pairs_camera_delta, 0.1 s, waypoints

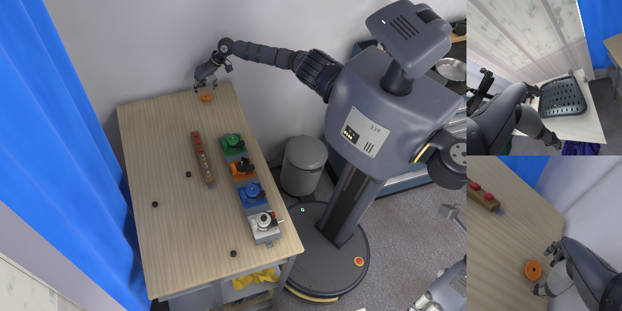R -123 -293 1600, 0 57 82, -96 24 -17, 44, tips 15 6 124, 15 87 125, 6 44 74, -10 41 66, -22 39 60. L 406 303 763, 0 57 82, 75 -54 38, 96, tips 15 12 123, 21 -106 124, 4 -106 125, -13 -107 122, -28 -104 102. Base. Camera 1199, 0 -57 -82

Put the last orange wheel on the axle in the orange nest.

R: position x=-2 y=+13 z=+20 grip=-1 thumb thumb_x=+0 thumb_y=+0 thumb_z=+0 index index_x=+0 index_y=+0 index_z=+0 middle middle_x=-1 middle_y=+0 middle_z=-1 ring ring_x=+0 ring_y=+0 ring_z=+0 little little_x=+0 little_y=+0 little_z=+0 | L: position x=+1 y=+0 z=+0 | base forward=+0 left=+0 turn_left=+0.0
